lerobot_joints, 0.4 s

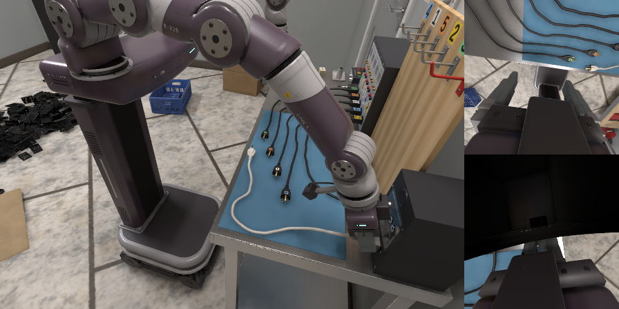R joints 8 78 9 47 10 23 -18, 682 -265 51, 40 1 -91, 2 -100 0, 23. L joints -1 19 26 116 0 19 1, 372 181 180, 0 0 -100, 0 -100 0, 94. Torso joints 750. Base. Camera 510 -634 531, -24 72 -65, 95 32 0
{"right_j1.pos": 8.4, "right_j2.pos": 77.8, "right_j3.pos": 8.7, "right_j4.pos": 47.3, "right_j5.pos": 10.1, "right_j6.pos": 22.8, "right_j7.pos": -18.2, "right_grip.pos": 24, "left_j1.pos": -1.4, "left_j2.pos": 19.0, "left_j3.pos": 26.2, "left_j4.pos": 115.7, "left_j5.pos": 0.0, "left_j6.pos": 19.1, "left_j7.pos": 1.4, "left_grip.pos": 100, "t1.pos": 749.9, "forward.pos": 0.0, "left.pos": 0.0, "turn_left.pos": 0.0}

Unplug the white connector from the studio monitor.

{"right_j1.pos": 8.8, "right_j2.pos": 70.7, "right_j3.pos": 14.5, "right_j4.pos": 54.8, "right_j5.pos": 15.2, "right_j6.pos": 15.6, "right_j7.pos": -24.3, "right_grip.pos": 0, "left_j1.pos": -1.4, "left_j2.pos": 18.2, "left_j3.pos": 26.4, "left_j4.pos": 116.6, "left_j5.pos": 0.1, "left_j6.pos": 18.5, "left_j7.pos": 1.4, "left_grip.pos": 100, "t1.pos": 749.9, "forward.pos": 0.4, "left.pos": 0.0, "turn_left.pos": 0.1}
